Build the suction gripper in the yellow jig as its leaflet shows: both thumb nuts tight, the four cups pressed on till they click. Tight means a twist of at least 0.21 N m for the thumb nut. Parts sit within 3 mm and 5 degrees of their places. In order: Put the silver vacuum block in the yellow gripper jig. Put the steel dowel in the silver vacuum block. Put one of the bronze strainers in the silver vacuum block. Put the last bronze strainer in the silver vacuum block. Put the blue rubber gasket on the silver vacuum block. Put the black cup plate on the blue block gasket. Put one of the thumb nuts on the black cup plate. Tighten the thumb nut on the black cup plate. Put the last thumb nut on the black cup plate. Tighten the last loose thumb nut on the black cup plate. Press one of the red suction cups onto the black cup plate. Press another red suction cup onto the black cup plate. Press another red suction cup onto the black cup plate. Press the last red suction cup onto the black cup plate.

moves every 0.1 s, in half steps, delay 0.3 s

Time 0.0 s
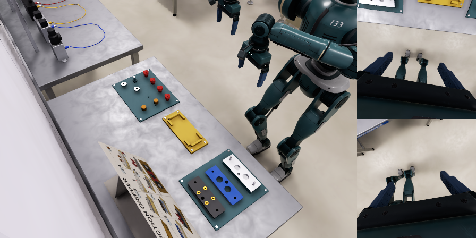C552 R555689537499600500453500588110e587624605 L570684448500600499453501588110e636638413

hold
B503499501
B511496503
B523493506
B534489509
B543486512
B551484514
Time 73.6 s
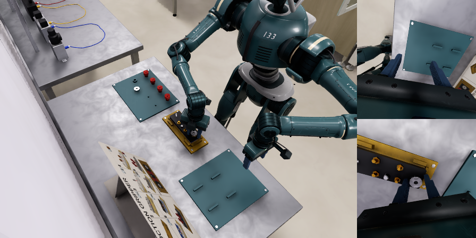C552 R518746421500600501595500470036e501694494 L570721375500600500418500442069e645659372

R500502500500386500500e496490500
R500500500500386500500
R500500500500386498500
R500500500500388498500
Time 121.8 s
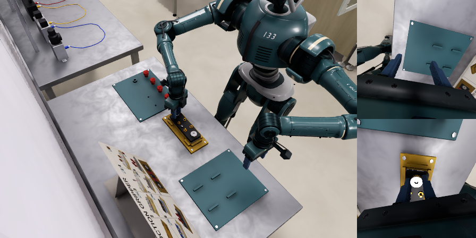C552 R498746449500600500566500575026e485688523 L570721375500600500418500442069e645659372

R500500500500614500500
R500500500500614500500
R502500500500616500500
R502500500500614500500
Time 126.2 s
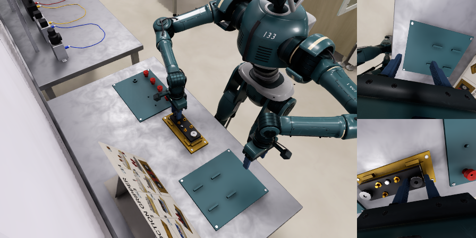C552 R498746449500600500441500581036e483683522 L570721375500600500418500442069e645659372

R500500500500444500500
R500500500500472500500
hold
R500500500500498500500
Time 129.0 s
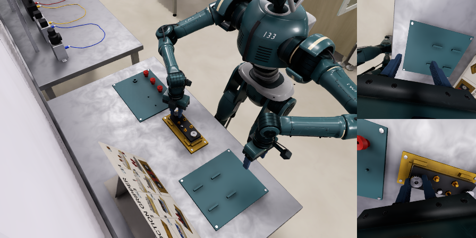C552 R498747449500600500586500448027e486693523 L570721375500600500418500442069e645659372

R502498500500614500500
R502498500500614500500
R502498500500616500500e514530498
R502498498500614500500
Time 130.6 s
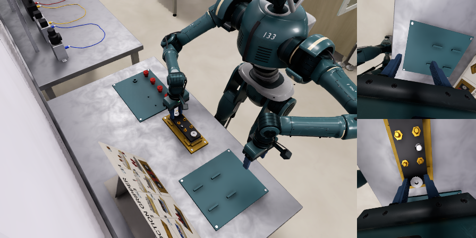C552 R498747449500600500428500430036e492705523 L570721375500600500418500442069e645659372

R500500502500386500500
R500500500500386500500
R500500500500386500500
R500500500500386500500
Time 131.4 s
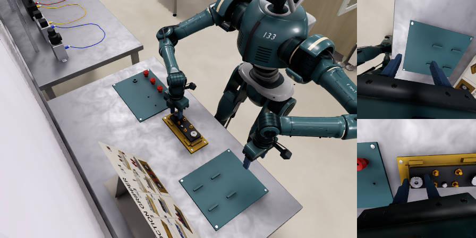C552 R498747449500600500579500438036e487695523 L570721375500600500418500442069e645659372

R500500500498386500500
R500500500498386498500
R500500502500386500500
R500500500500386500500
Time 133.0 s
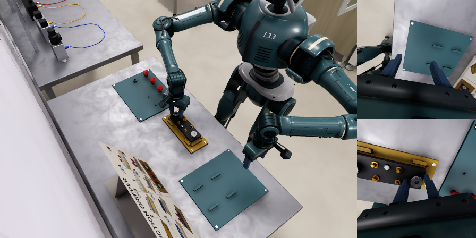C552 R498747449500600500408500539036e483682522 L570721375500600500418500442069e645659372

hold
R502500500500498500500
hold
hold
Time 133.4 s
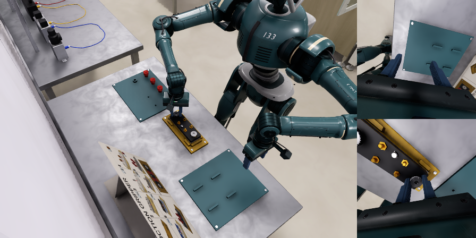C552 R498747449500600500400500504026e483681522 L570721375500600500418500442069e645659372

hold
R502500500500546500500
R502500500502592500500
R500500500502608500500
R500500500500610500500
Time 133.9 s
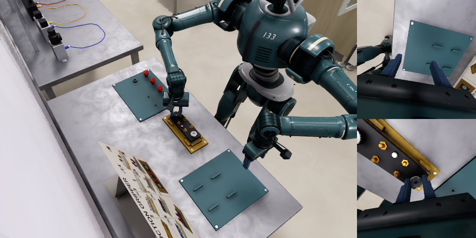C552 R498747449500600500400500507026e483681522 L570721375500600500418500442069e645659372

R500500500500610500500
R500500500500610500500
R500500500500610500500
R500500500500610500500
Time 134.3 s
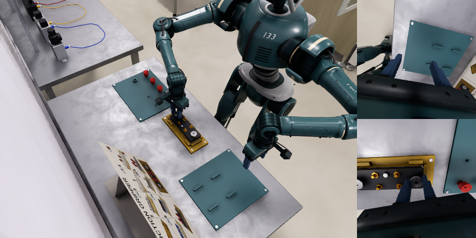C552 R498747449500600500436500577026e483683522 L570721375500600500418500442069e645659372

R500500500502610500500
R500500500502610500500
R500500502502610500500
R500500502502608500500
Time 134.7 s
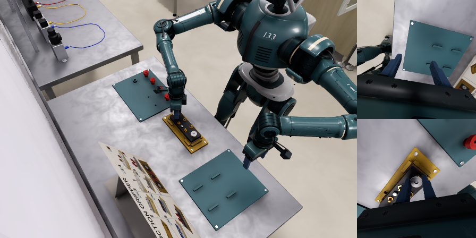C552 R498747449500600500512500599026e484685523 L570721375500600500418500442069e645659372

R500500502502610500500
R500500502502606500500
R500500502502586500500
R500500502502566500500
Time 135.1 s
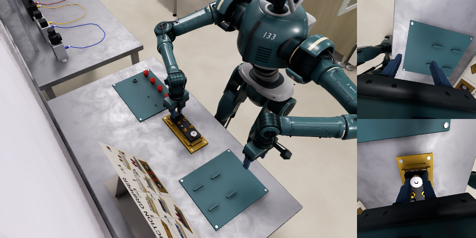C552 R498747449500600500581500559026e485688523 L570721375500600500418500442069e645659372

R500500502502554500500
R500500502500552500500
R500500502500552500500
R500500502500552500500
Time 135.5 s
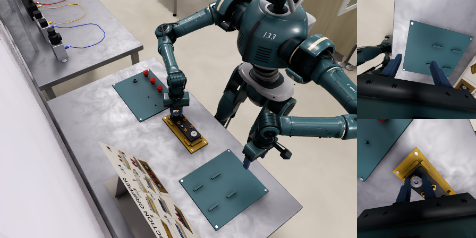C552 R498747449500600500600500503026e485691523 L570721375500600500418500442069e645659372

R500500502502552500500
R502500502502552500500
R502500502500552500500
R502500502500550500500
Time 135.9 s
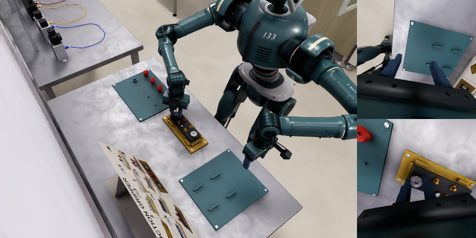C552 R498747449500600500594500465026e486693523 L570721375500600500418500442069e645659372

R502500502500538500500
R500500500500500500500
hold
hold
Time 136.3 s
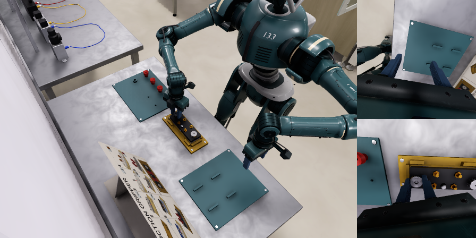C552 R498747449500600500575500434026e487695523 L570721375500600500418500442069e645659372

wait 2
R500500500500500500500
R500500500500510500500
R500500500500520500500
R500500500500528500500
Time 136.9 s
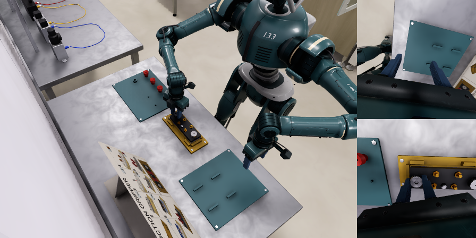C552 R498747449500600500577500436026e487695523 L570721375500600500418500442069e645659372

R500500500500528500500
R500500500500518500500
hold
hold
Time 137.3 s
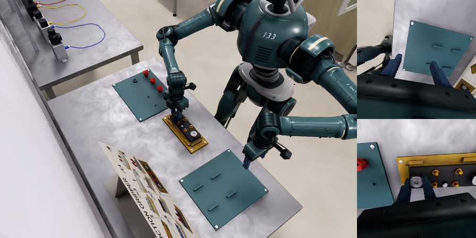C552 R498747449500600500569500427026e487695523 L570721375500600500418500442069e645659372

R500500500500502500515
R500500500500502500510
hold
hold
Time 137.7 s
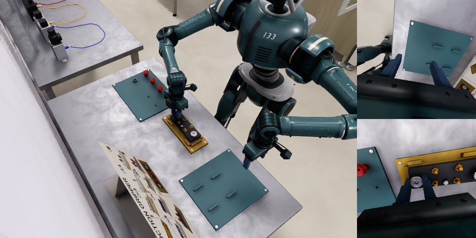C552 R498747449500600500564500423026e487695523 L570721375500600500418500442069e645659372

R500496500
R500482502500496500500
R498468506500486500500
R494466516500456500500
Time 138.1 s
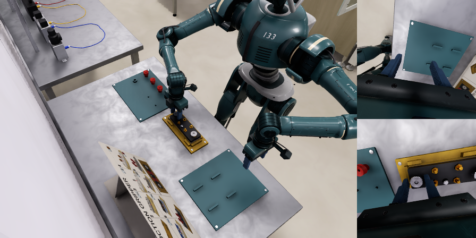C552 R498747449500600500563500422036e487695523 L570721375500600500418500442069e645659372

R489474530500422500500
R487488540500400500500
R485498544500388500503
R485504544500384500500
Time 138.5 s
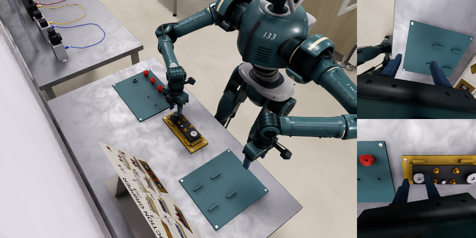C552 R497741451499600500580500439036e486692525 L570721375500600500418500442069e645659372

R485504544500382500500
R485504544500382498500
R485504546502382498500
R485504546500382500500
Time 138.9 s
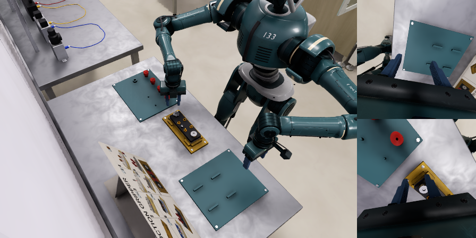C552 R494740461499600499598501518039e483688535 L570721375500600500418500442069e645659372

R485504544500382500500
R485504544500384500503
R485506544500384500500
R487504542500392500500
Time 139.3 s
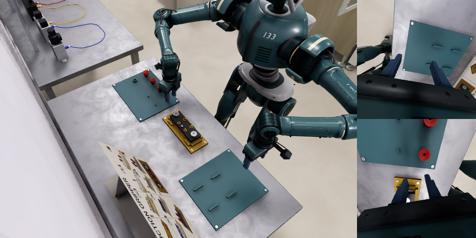C552 R490741471500600500549500587039e482685545 L570721375500600500418500442069e645659372

R487504536500404500500
R491504526500430500500
R495502518500454500500
R496500508502476500500
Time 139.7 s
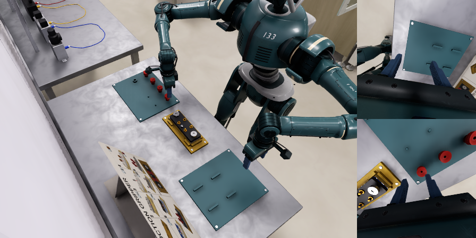C552 R487742480500600500469500595042e483682554 L570721375500600500418500442069e645659372

hold
R500500500
hold
R500502500
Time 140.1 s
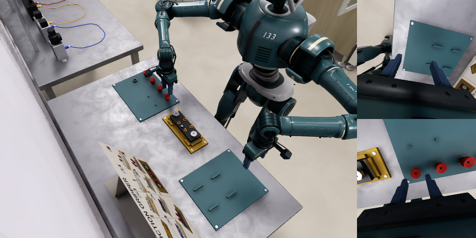C552 R486742483500600500442500581042e483681558 L570721375500600500418500442069e645659372

R500514498
R500528496498500500500
R500538498
R500540500
R500534498
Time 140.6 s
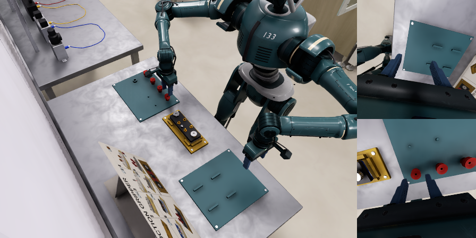C552 R486744483500600500442500582042e483681558 L570721375500600500418500442069e645659372

R500528498
R500516500
hold
hold
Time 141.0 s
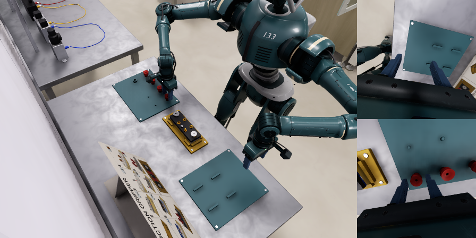C552 R486752483500600500442500582042e484684557 L570721375500600500418500442069e645659372

R500500500500500500473
hold
hold
hold
hold
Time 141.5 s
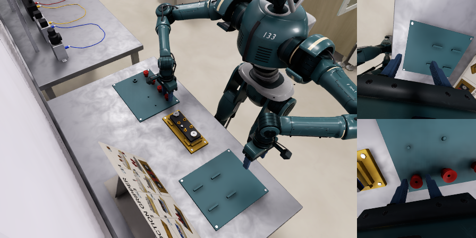C552 R486754483500600500442500582039e484685557 L570721375500600500418500442069e645659372

hold
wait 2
R500482500
R500460500
R500440498
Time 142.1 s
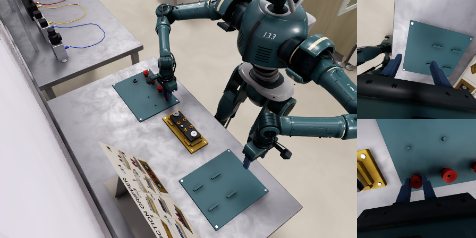C552 R486754483500600500442500582026e484685557 L570721375500600500418500442069e645659372

R502430492
R509440476
R517458455e487482454
R526480433
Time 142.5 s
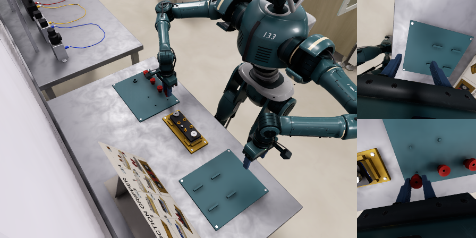C552 R486744482500600500442500582026e484682558 L570721375500600500418500442069e645659372

R534496417
R539504401
R543506389
R547506383498502500500
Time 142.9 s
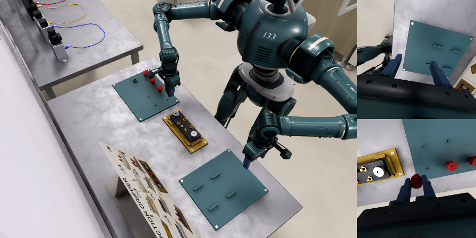C552 R491736471500600500442500582026e481679549 L570721375500600500418500442069e645660372

R547506385
R543506393
R537506407
R526504429
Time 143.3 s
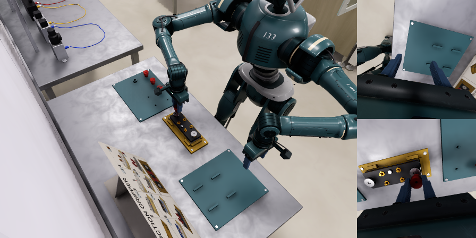C552 R500738447500600500443500582026e483682524 L570721375500600500418500442069e645660372

R517504453
R507502478
hold
hold
